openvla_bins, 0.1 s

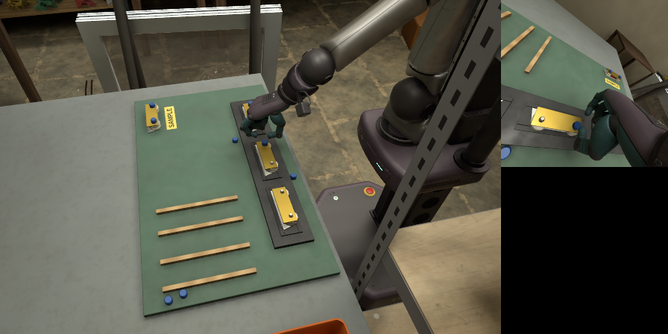R 31 -75 967, 0 67 75, -100 -6 5, 13, tips 18 28 106, 17 66 108, 6 44 71, -10 41 62, -21 40 56. Base. Camera 737, 1 -66 -75

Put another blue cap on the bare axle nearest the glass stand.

124 126 129 128 138 139 34 128 128 128 128 128 128 128 128 128 128 128 128 128 128 128 128 128 128
